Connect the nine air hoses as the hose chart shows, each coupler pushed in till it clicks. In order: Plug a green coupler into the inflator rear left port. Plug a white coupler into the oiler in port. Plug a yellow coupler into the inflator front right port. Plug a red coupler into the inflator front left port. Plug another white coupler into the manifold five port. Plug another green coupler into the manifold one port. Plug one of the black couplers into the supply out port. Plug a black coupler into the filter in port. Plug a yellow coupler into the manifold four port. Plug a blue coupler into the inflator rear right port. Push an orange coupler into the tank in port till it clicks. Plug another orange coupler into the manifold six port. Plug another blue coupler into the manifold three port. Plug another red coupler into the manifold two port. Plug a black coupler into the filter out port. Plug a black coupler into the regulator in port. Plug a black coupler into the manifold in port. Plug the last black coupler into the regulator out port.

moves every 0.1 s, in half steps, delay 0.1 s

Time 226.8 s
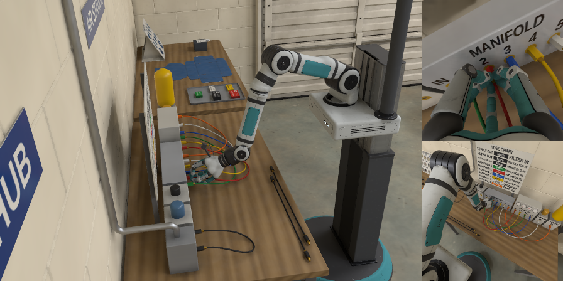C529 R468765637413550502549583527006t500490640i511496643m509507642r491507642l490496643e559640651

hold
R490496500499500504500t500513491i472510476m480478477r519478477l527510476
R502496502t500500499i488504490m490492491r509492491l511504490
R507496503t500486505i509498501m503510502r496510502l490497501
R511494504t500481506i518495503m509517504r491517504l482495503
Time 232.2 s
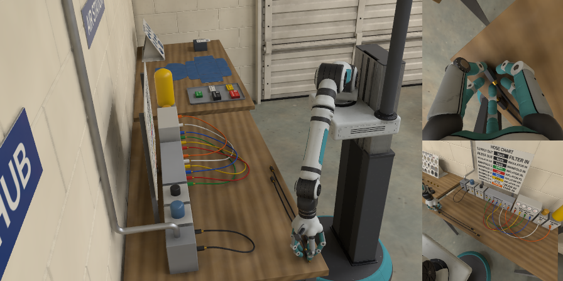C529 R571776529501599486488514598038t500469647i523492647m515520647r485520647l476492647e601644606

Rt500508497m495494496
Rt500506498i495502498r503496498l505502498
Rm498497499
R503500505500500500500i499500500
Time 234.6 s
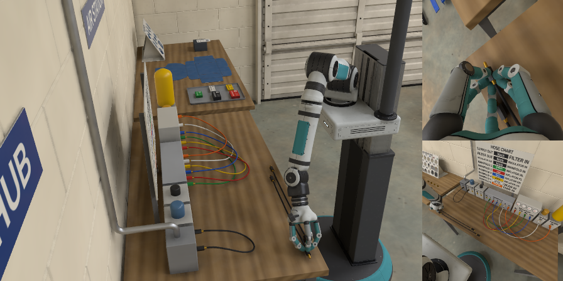C529 R571774531507580441490559580016t500482643i513496642m510511643r490511643l487496642e594636614

R500490502t500522485i470510474m480475473r520475474l530510474
R502482502t500519487m480476474r520476475
R503470503500502500500m480477475
R499454504502506502500l529510475
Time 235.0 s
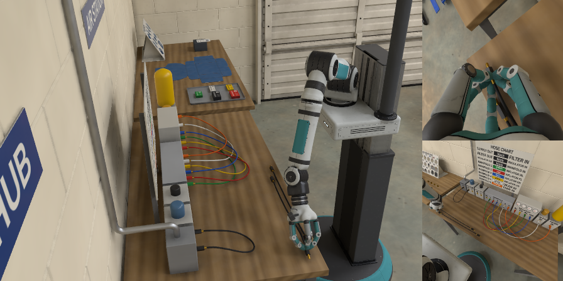C529 R571772531507580441490560580007t500489640i511496642m509507641r491508641l489496642e594635614

R490444509504514501500
R472440519509526502500i470510474
R451446530511536504500
R435462540511546504500
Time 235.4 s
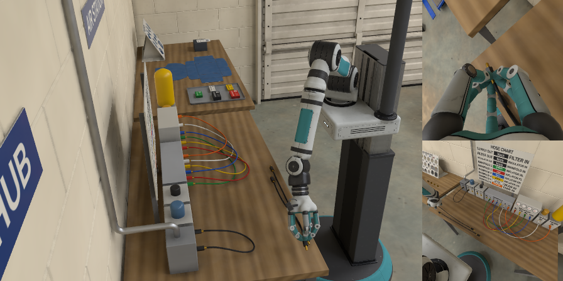C529 R569763532502582442496558582007t500489640i511496642m509507641r491508641l489496642e597626618

R426480544509550504500
R422492547508552506500
R421498547506552509500
R421500549504552509500
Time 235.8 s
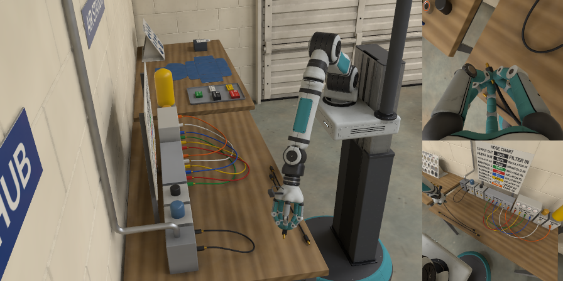C529 R552756541479586453527552581006t500489640i511496642m509507642r491508641l489496642e597621623

R421500549502552510500
R423500549500552510500
R421500547497552513500
R420500545493550516500
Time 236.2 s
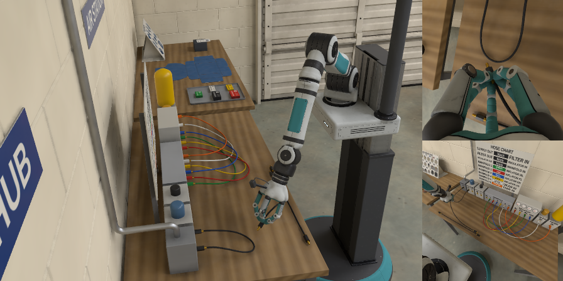C529 R534756551458584466552553567006t500489640i511496642m509507642r491508641l489496642e594622624

R420500543492550518500
R419504541488548519500
R418510535485546522500
R418518527481542525500
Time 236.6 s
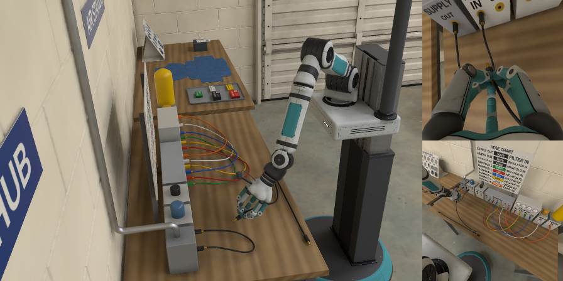C529 R515756560439576480566563541006t500489640i511496642m509507642r491508641l489496642e590626623

R420522518479538525500
R426524509480530521500
R435526503483520516500
R451522499
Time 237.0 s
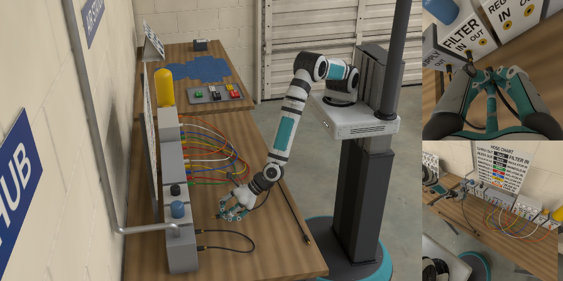C529 R499760565424564489563576516006t500489640i511496642m509507642r491508641l489496642e584639619

R465516500
R477508499
R488506501
R496502501
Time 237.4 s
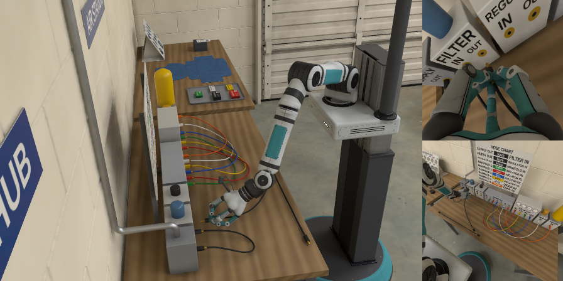C529 R488764564420560490559580508006t500489640i511496642m509507642r491508641l489496642e579646618

hold
hold
R492496502495502507500
R484496502491504514500
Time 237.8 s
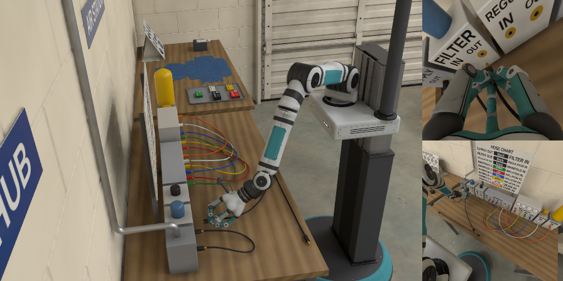C529 R488765564420560490559580508006t500489640i511496642m509507642r491508641l489496642e579647618

R482498502489506517500
R484496500491504514500
R485496499
R487500499
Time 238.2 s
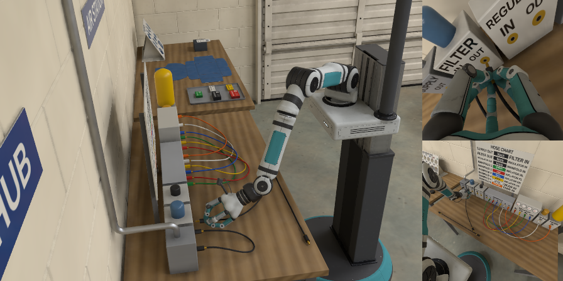C529 R484764563414551489551586501006t500489640i511496642m509507641r491508641l489496642e578651618

R491502498498500502500
R496502499
R498502498
hold
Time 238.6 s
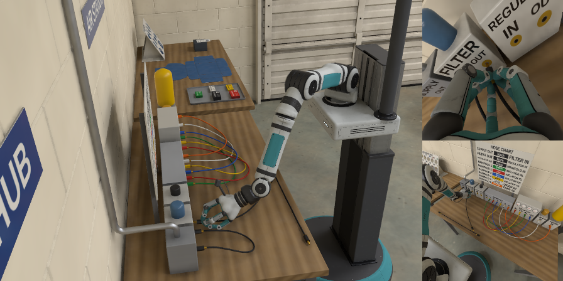C529 R481765563414549489549587500006t500489640i511496642m509507641r491508641l489496642e577654618

R496500501
R494496501
R492496500
R490496500
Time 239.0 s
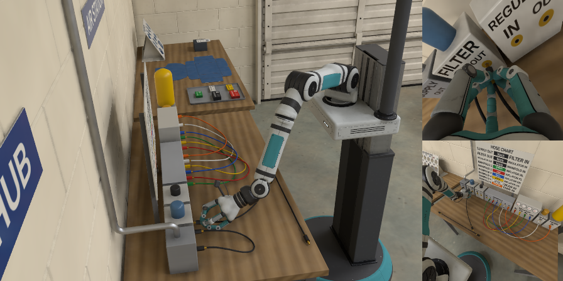C529 R480765562413549489549587500007t500489640i511496642m509507642r491508641l489496642e577655618

hold
R494496501500500500500
hold
hold
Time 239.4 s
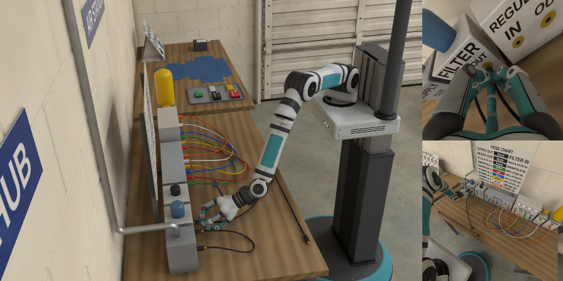C529 R479765562414549489549587500006t500489640i511496642m509507642r491508641l489496642e576655618

R490498500
R483496498
R479496499
R475496498
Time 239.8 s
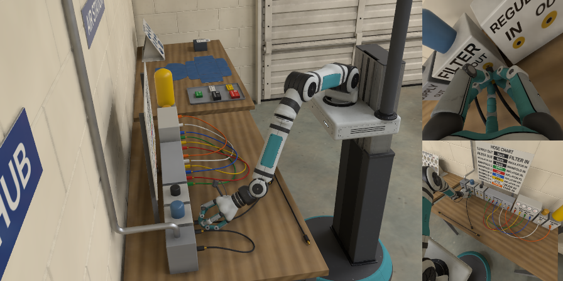C529 R479765562414549489550587500007t500489640i511496642m509508642r491508641l489496642e576656618

R472494496
R470494497
R470494497
R477492499
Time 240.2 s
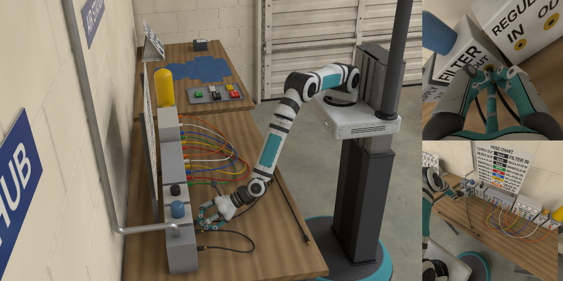C529 R477765562414550489550587500006t500490640i511497642m509508642r492508641l489496642e576657618

hold
R477494497
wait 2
R490494500t500513491i473508478m482479479r518479479l526508478
R502494502t500501499i489503492m492492493r508492493l511503492
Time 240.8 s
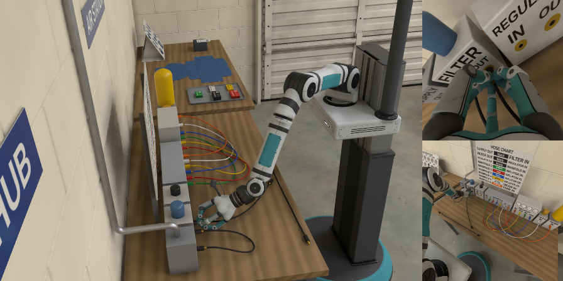C529 R477765562414550489550586500006t500490640i511497642m509508642r492508641l489496642e575656618

R507496503t500486505i510497502m504510503r496509503l491497502
R511492504t500481506i518495504m509517505r491516505l483495504
R526480506t500480506i520495504m510519505r490519505l480494505
R541466507502498500500t500491502i512496503m507512503r493512503l487496503
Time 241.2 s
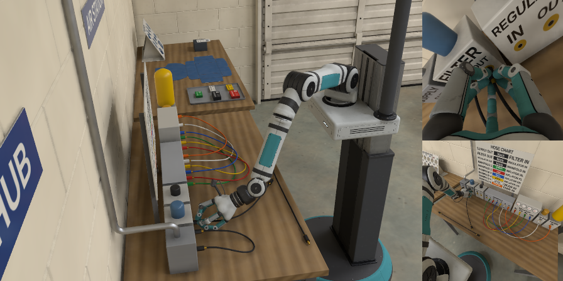C529 R478764562414549489550587500023t500479644i517494644m511514644r489514644l483494643e576655618

R551450509512488499500m503504501r497504501l495499501
R554440510522474499500t500501500i500500501
R551440515536458498500i499500500m499499500l501500500
R546446520547446499500l501500500
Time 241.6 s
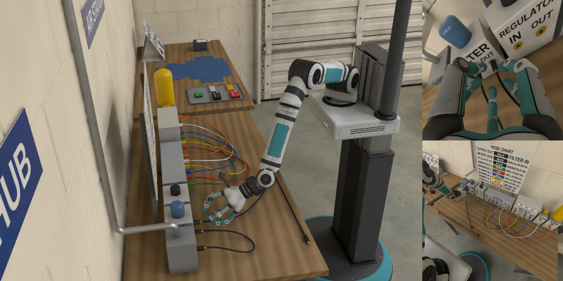C529 R487757563415550486550586508046t500469646i529490647m518525647r482525647l471491647e581641620

R546458532551442500500
R547470545553442500500
R547482551553440500500
R546490555553440500500
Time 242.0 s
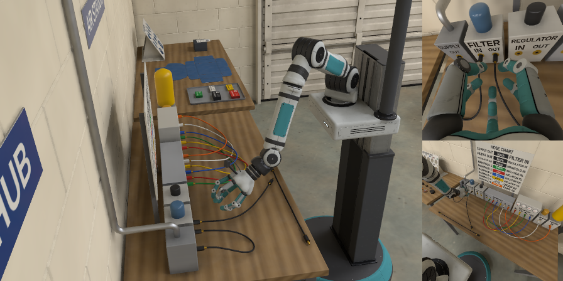C529 R498746569424559472534573560045t500470647i529491647m517525647r482525646l471491646e584625629

R544496560553440500500
R541500562552440502500
R541502562550438503500
R541502560550438503500
